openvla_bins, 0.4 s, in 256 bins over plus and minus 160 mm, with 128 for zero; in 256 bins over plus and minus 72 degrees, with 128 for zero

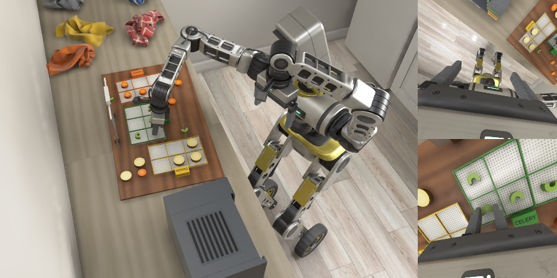R -214 -39 1692, -20 63 75, -7 -77 63, 26. L 182 -76 1219, 0 63 78, -64 -59 48, 110. Base. Camera 1330, 0 -63 -78

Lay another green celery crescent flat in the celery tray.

128 131 132 128 128 128 95 128 128 128 128 128 128 255 128 128 128
